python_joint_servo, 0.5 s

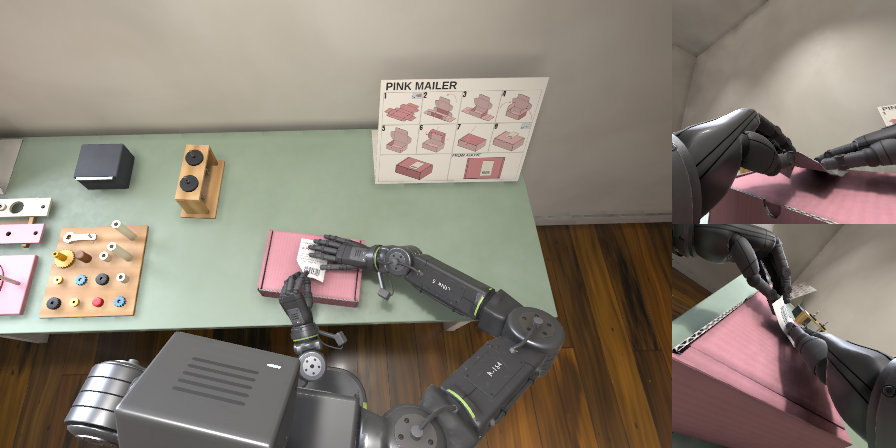R joints 62 50 -96 103 -65 23 119, 433 -67 51, 5 31 -95, 15 94 31, 25, tips 46 87 62, 23 121 81, 3 129 86, -15 121 82, -34 103 72. L joints -17 1 -52 102 65 72 -53, 375 9 115, 94 1 -33, -26 -59 -77, 0, tips 13 -35 103, 19 -41 104, 4 -40 103, -10 -40 101, -24 -41 91. Torso joints 815. Base. Camera 130 -102 1042, 39 6 -92, 14 -99 0
right.servo_j([1.080, 0.878, -1.677, 1.805, -1.128, 0.400, 2.072])
right.gripper.move(0.025)
right.move_thumb(0.046, 0.087, 0.062)
right.move_index(0.023, 0.121, 0.081)
right.move_middle(0.003, 0.129, 0.086)
right.move_ring(-0.015, 0.121, 0.082)
right.move_little(-0.034, 0.103, 0.072)
left.servo_j([-0.290, 0.010, -0.905, 1.779, 1.143, 1.263, -0.924])
left.gripper.move(0.000)
left.move_thumb(0.013, -0.035, 0.103)
left.move_index(0.019, -0.041, 0.104)
left.move_middle(0.004, -0.040, 0.103)
left.move_ring(-0.010, -0.040, 0.101)
left.move_little(-0.024, -0.041, 0.091)
torso.move(0.815)
base.move(0.000, 0.000, 0.000)

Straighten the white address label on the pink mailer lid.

right.servo_j([1.008, 0.843, -1.647, 1.733, -1.093, 0.401, 1.982])
right.move_thumb(0.046, 0.088, 0.063)
right.move_middle(0.004, 0.130, 0.085)
right.move_ring(-0.015, 0.122, 0.081)
left.servo_j([-0.288, 0.009, -0.902, 1.779, 1.146, 1.260, -0.925])
left.move_thumb(0.016, -0.044, 0.100)
left.move_index(0.017, -0.031, 0.099)
left.move_middle(0.004, -0.039, 0.103)
